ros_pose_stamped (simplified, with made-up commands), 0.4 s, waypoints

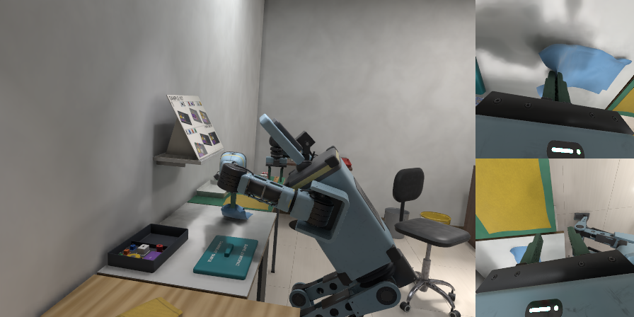R 340 -378 920, 0 1 -100, -99 -16 0, 50. L 485 -55 847, 1 1 -100, 4 -100 -1, 3. Base. Camera 76 1581 1352, 23 -96 -16, -97 -25 6
right_pose: {position: {x: 0.3401, y: -0.3781, z: 0.9202}, orientation: {x: -0.762, y: 0.647, z: 0.004, w: 0.003}}
right_gripper: {position: 0.0499}
left_pose: {position: {x: 0.4847, y: -0.0546, z: 0.8466}, orientation: {x: -1.000, y: -0.020, z: -0.004, w: 0.005}}
left_gripper: {position: 0.0027}
base: {forward: 0.0000, left: 0.0000, turn_left: 0.000}

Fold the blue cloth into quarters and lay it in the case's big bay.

right_pose: {position: {x: 0.3399, y: -0.3781, z: 0.9200}, orientation: {x: -0.762, y: 0.647, z: 0.004, w: 0.003}}
left_pose: {position: {x: 0.4831, y: -0.0508, z: 0.9367}, orientation: {x: -1.000, y: -0.021, z: -0.004, w: 0.005}}
left_gripper: {position: 0.0008}
base: {forward: -0.0001, left: 0.0000, turn_left: 0.000}
